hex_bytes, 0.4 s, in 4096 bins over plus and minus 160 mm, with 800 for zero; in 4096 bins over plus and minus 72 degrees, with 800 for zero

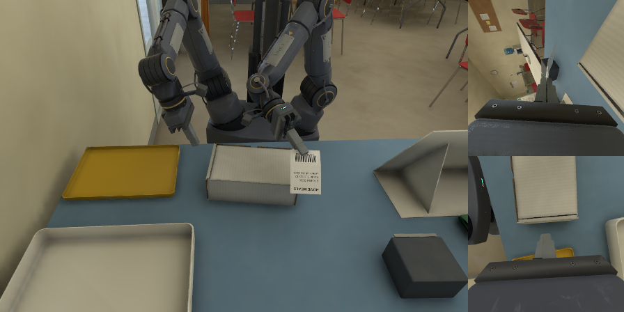R -106 519 699, 34 94 -3, -8 0 -100, 0. L 182 485 615, 46 37 -81, 2 90 43, 0. Base. Camera 665, 1 63 77, 100 -1 0

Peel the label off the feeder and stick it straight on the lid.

800800800800800800F9CAC293633380D829806FFF800800800
